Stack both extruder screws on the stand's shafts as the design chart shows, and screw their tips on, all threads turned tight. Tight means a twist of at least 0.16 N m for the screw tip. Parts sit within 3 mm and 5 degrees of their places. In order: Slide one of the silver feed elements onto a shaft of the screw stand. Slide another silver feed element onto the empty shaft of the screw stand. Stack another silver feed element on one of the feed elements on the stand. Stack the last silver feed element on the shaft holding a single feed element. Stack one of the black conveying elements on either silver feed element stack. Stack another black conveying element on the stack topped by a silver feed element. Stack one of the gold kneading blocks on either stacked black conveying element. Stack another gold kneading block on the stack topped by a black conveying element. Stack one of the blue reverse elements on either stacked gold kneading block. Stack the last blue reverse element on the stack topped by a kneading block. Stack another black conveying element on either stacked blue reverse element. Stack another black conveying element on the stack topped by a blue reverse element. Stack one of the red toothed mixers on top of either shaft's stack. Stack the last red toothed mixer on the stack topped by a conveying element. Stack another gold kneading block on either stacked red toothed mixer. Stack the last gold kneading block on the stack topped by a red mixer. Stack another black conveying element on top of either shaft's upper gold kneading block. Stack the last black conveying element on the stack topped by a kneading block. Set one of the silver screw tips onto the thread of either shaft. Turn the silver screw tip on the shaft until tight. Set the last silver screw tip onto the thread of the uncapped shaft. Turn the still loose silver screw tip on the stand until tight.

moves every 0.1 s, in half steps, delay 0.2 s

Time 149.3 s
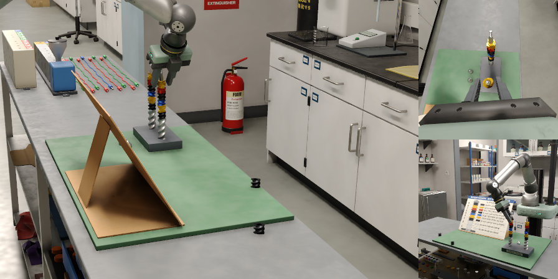C519 R469614719475585547588500547035e403524679

R556532424500536500500
R565536414500542500500
R570538412500546500500e529526469
R572540411500546500500e529532471
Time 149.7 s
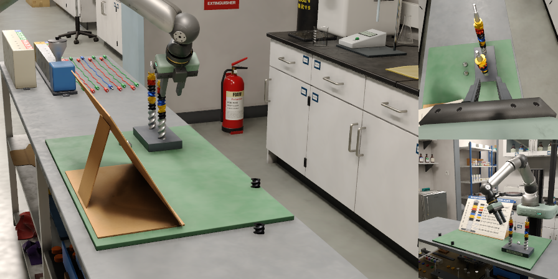C519 R478619706484585551596500529035e407526674

R575540412499546498500
R577540413499548498500
R576540416500548500500
R576540416500548500500
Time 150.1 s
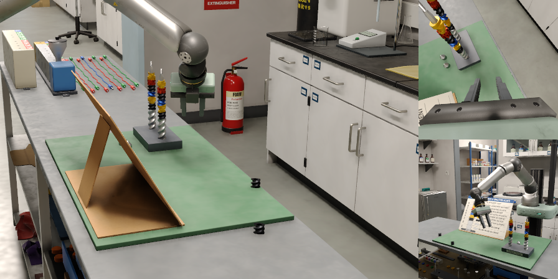C519 R494628687503585553600500495035e414533667

R578540415499548498500
R579540417499548498500
R579540417500548500500
R576538420500546500500
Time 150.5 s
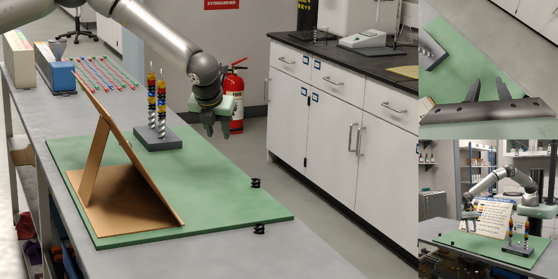C519 R513638666524585547590500455035e423546657

R569534430499542498500
R552526447499534498500
R537518464499524498500
R519508484
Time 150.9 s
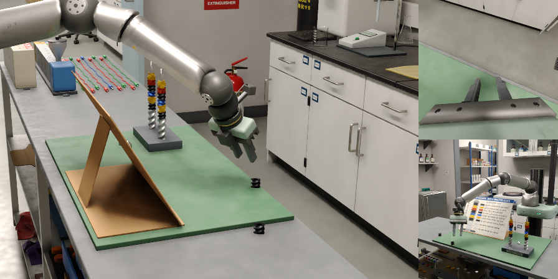C519 R528646650537585537570500429035e427560650

R507504495
hold
hold
R500510500
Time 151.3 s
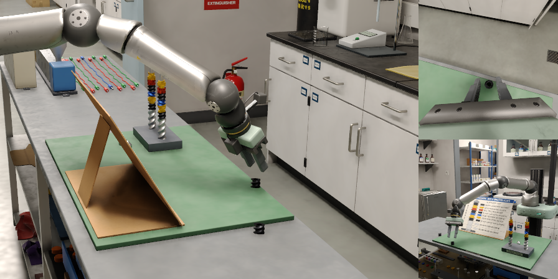C519 R532648646540585534565500424035e428563648

R497522499e502516506
R497534499
R498538501500502500500
R499534498
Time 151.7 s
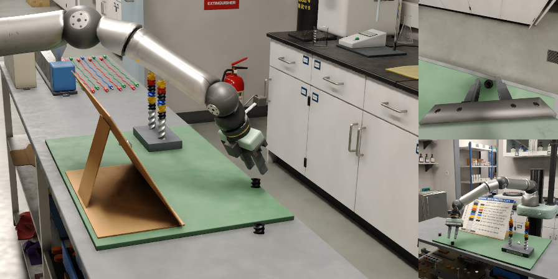C519 R532651646540585534565500424035e429566649

R499524498
R500516500
R500508500500500500465
R500502500
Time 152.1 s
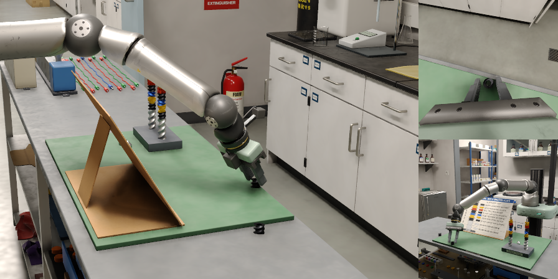C519 R532657646541585534564500423035e429569648

hold
hold
R501498502
R501482502
R498462505
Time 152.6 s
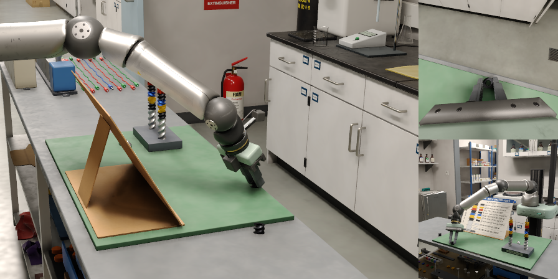C519 R532658646541585534564500423022e429570648

R492436518
R485418532
R474408553
R465410568
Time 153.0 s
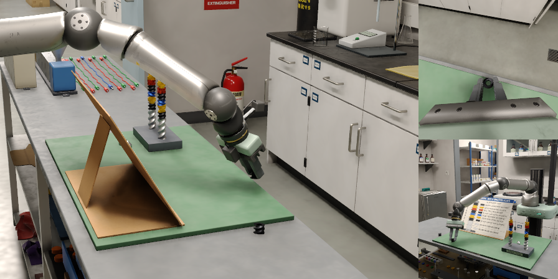C519 R531650648541585534564500423022e428563650

R461416580e458416566
R457422586
R452430590
R448436592
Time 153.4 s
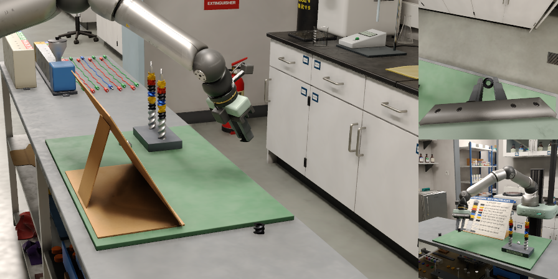C519 R523629664541585534564500423022e418539666

R445442595
R443446596500502500500
R439450595
R436452594e432454551
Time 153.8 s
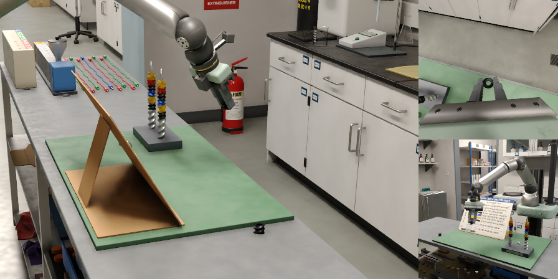C519 R511615684541585534564500423022e404524677

R434456593e431460549
R430462595
R425466592
R420470590
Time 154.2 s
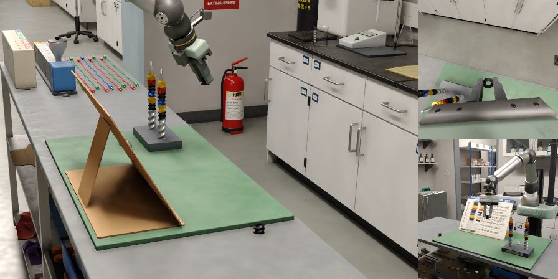C519 R496605705541585534563500423022e389514687

R414476586
R412482582
R408488577
R409492569
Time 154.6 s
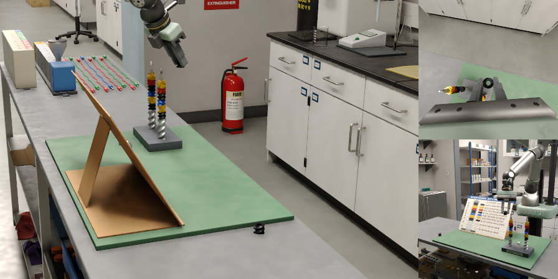C519 R478599724542584534563500423022e372507693

R424496552500502500500
R444502537
R471502518
hold
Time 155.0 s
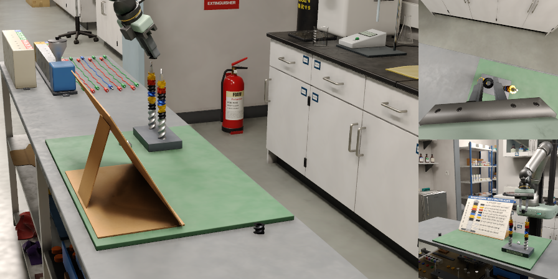C519 R460597738542584533563500422022e359503695

R500500500
hold
hold
hold
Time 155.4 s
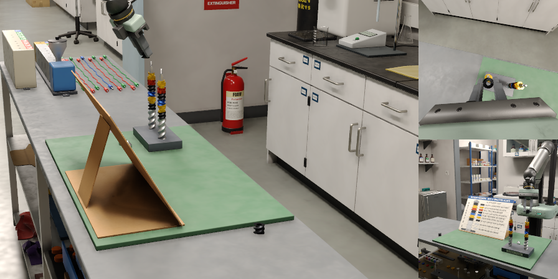C519 R458598739542585533563500422022e358503695

R512502508
R522504517
R521510515
R512514508
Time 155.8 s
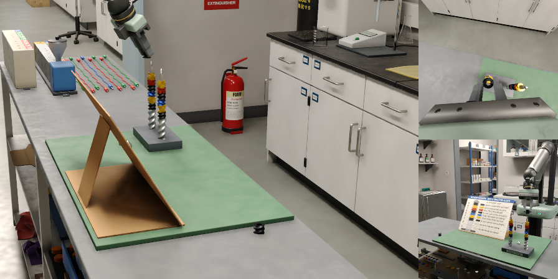C519 R460598741542585533563500422022e360505697

R503520503
R501526502
R500530500
R500532500e511514511
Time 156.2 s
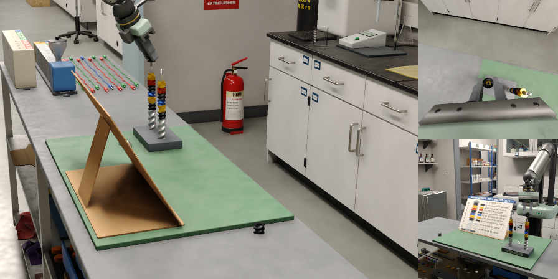C519 R462602742542585533563500422022e363507698

R500528500e508512510
R500520500
R502510499
R500506500500500500513
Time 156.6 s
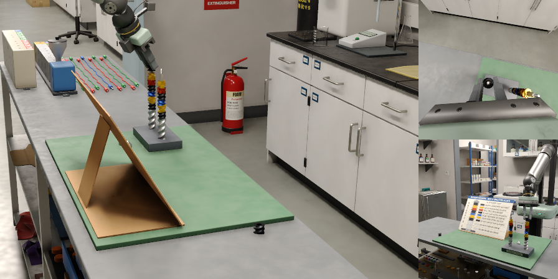C519 R462608742542585533563500422022e365509700

hold
hold
hold
hold
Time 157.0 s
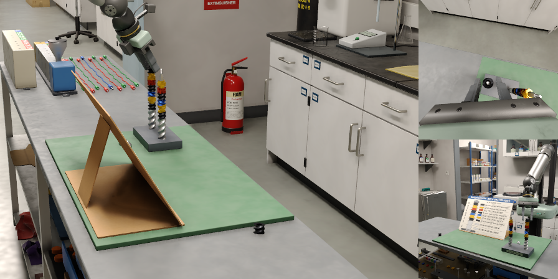C519 R462609742542585533563500422035e365509700

hold
R488488485500502500500
R478474466500504500500
R474466435500510500500
R483472408500514500500
R498484391501514502500
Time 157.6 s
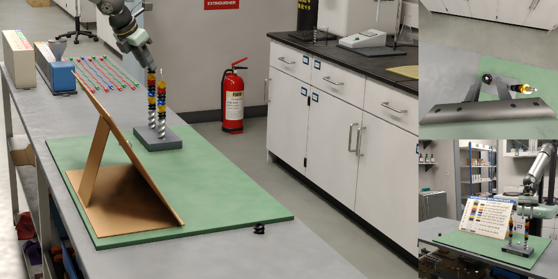C519 R459606739542584533562500421035e363506697

R515498382501516502500
R530512380498516501500
R536520385498516501500
R542526389500516500500
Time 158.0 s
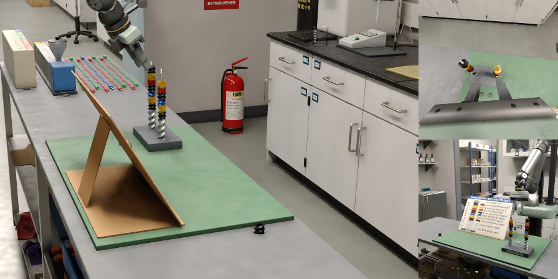C519 R460603713546584528551500414035e363498683

R546528389500514500500
R549530390500514500500e555518480
R552532393500514500500
R554534397500514500500
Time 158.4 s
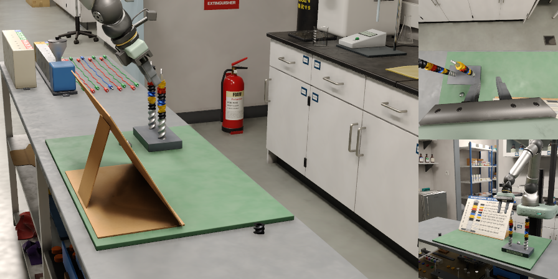C519 R469608688548585522541500409035e374499677

R556536396500514500500
R556536398500512500500
R558538397498512501500
R559538399499512498500
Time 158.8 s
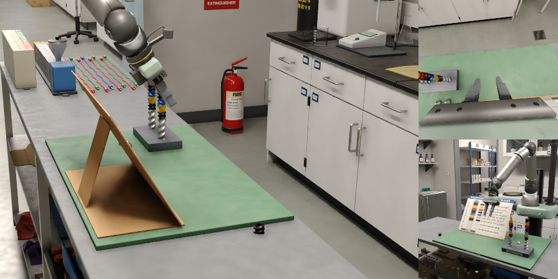C519 R481616665550585517531500405035e389507672

R558538402499512498500e567552473
R559538399500512500500
R561538400500512500500
R561538400500512500500
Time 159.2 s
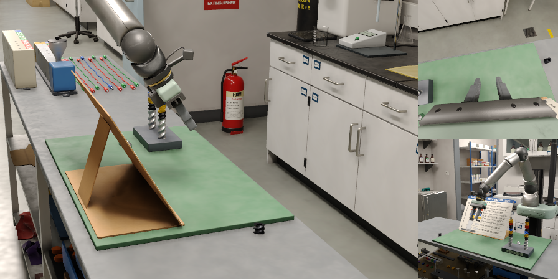C519 R494625643552585512523500403035e404518666

R560540403499512498500
R561540405499512498500e553574455
R563540404500512500500e550580452
R563540404500512500500e547584445
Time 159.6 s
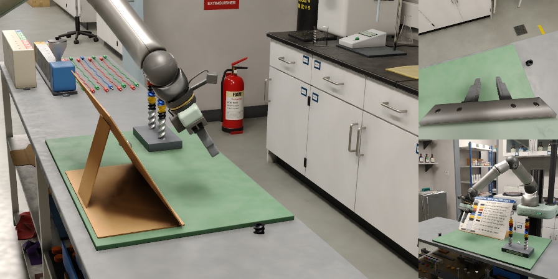C519 R508633621552585507514500401035e417533656

R562540402499512498500e540588439
R559538410499510498500e532590435
R556534418499510498500e524588435
R544524437499508498500e515572445
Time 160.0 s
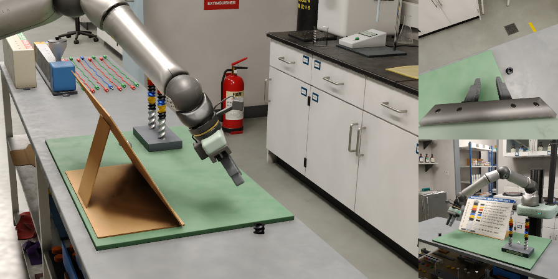C519 R522643600552585503505500400035e426553643

R531516458499506498500e510554460
R516506481
R506502493
hold
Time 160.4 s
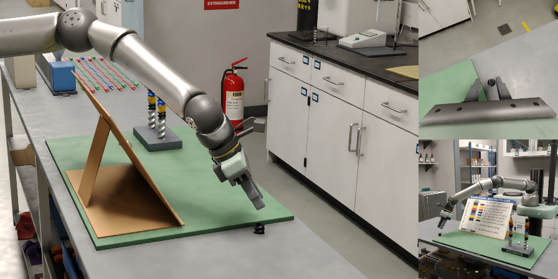C519 R530648588553585500500500400035e428565634

hold
R500514500
R498530501
R497544499
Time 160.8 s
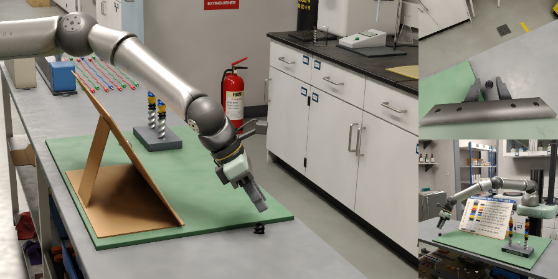C519 R530648588553585500500500400035e428566634

R498548501
R499542498
R499534498
R500520500
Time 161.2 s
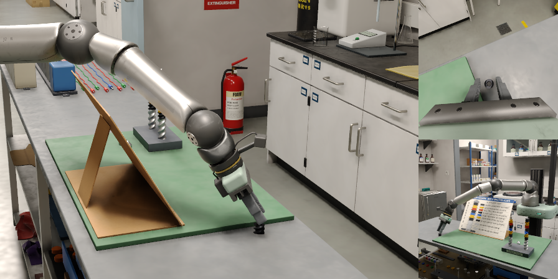C519 R530657588553585500500500400035e429572632

R501510502500500500465
R500504500
hold
hold
